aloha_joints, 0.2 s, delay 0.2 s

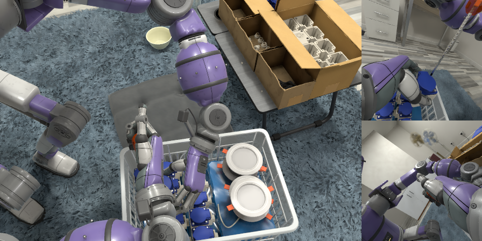R joints 97 18 -50 74 -42 97 -171, 462 21 639, -99 13 3, 13 99 1, 0, tips 64 96 79, 22 56 83, 5 56 86, -12 52 81. L joints 118 37 -114 75 -11 41 128, 535 41 389, -58 -53 -62, -68 74 0, 64, tips 14 -5 125, 21 -80 125, 4 -88 126, -12 -83 122. Torso joints 21. Camera 751 -225 1166, -29 50 -82, 89 44 -4
[2.057, 0.654, -1.997, 1.312, -0.194, 0.722, 2.242, 0.67, 0.014, -0.005, 0.125, 0.021, -0.080, 0.125, 0.004, -0.088, 0.126, -0.012, -0.083, 0.122, 1.686, 0.318, -0.873, 1.290, -0.727, 1.695, -2.984, 0.00, 0.064, 0.096, 0.079, 0.022, 0.056, 0.083, 0.005, 0.056, 0.086, -0.012, 0.052, 0.081, 0.021]

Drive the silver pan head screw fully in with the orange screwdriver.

[2.066, 0.579, -2.005, 1.194, -0.218, 0.864, 2.228, 0.51, 0.017, -0.043, 0.119, 0.021, -0.057, 0.121, 0.005, -0.076, 0.124, -0.013, -0.079, 0.121, 1.727, 0.274, -0.894, 1.211, -0.720, 1.800, -2.999, 0.00, 0.064, 0.096, 0.079, 0.022, 0.056, 0.083, 0.005, 0.056, 0.086, -0.012, 0.053, 0.082, 0.021]
